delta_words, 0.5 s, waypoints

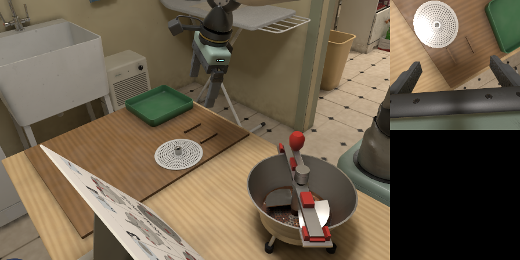R -7 347 678, -25 96 13, -27 -20 94, 110. Camera 1390, -4 57 82, 100 7 0

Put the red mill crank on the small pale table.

R tipaway 6 ccw 22 tipright 3 close 55
